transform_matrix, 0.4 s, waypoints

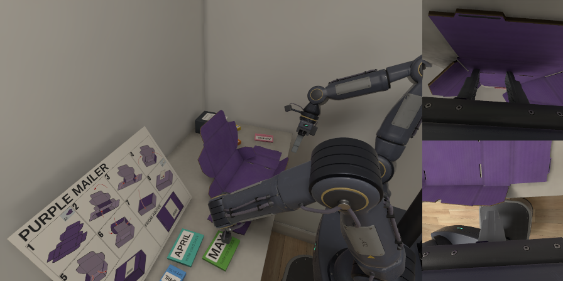R 336 -201 84, 14 41 -90, 8 -91 -40, 0. L 422 98 18, -1 -78 -62, 100 -1 0, 42. Base. Camera 261 641 628, 40 -74 -54, -88 -48 0
right matrix: 0.987 0.078 0.138 0.336 0.015 -0.912 0.410 -0.201 0.157 -0.402 -0.902 0.084; gripper: 0.000
left matrix: 0.009 1.000 -0.009 0.422 0.623 -0.012 -0.782 0.098 -0.782 0.002 -0.623 0.018; gripper: 0.042
base: 0.000 0.000 0.000

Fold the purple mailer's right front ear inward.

right matrix: 0.988 0.078 0.132 0.344 0.017 -0.912 0.409 -0.193 0.153 -0.402 -0.903 0.038
left matrix: 0.008 1.000 -0.010 0.421 0.641 -0.013 -0.768 0.098 -0.768 0.000 -0.641 0.009
